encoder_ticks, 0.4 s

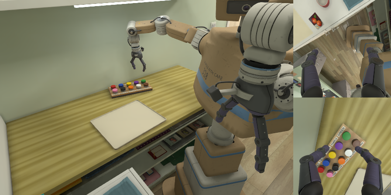R joints 115 63 -132 52 -85 14 -59, 319 -657 147, -10 -10 -99, -70 71 0, 69, tips 0 -43 146, 0 43 147. L joints 11 146 22 132 -58 59 -113, 225 341 370, 0 0 -100, 0 -100 0, 126, tips 0 75 146, 0 -74 147. Torso joints 551. Base. Camera 465 595 661, -13 -84 -52, -98 17 -3
3351,2762,549,2641,1082,2208,1381,69,0,-43,146,0,43,147,2170,3710,2303,3552,1387,2716,767,126,0,75,146,0,-74,147,551,0,0,2048

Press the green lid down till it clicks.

done
